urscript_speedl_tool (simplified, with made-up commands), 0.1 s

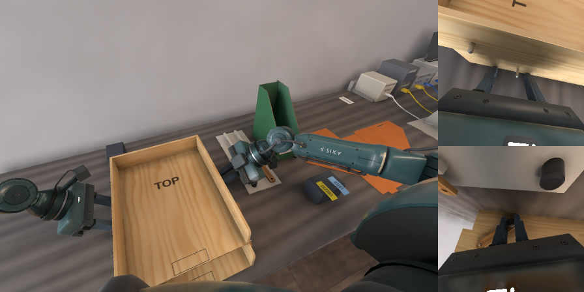R 5 467 377, -71 70 -3, 37 34 -87, 15. L -260 481 272, 59 77 25, 40 0 -92, 56. Base. Head -23 42. Camera 497, 0 67 74, 100 0 0

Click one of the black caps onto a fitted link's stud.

right: speedl(in_tool([0.019, -0.005, -0.022, 0.00, 0.00, 0.00]), a=5)
right: rq_move(255)
left: speedl(in_tool([-0.030, -0.001, -0.022, 0.00, 0.00, 0.00]), a=5)
left: rq_move(124)
set_base([0.000, 0.000, 0.00])
set_head([0.00, 0.00])
